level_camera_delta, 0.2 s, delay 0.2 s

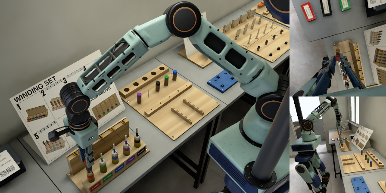R -183 873 598, 0 100 0, -68 0 73, 19. Base. Camera 1049, 1 70 72, 100 -1 0

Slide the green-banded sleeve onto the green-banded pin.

R500500500500500500519 B500500500
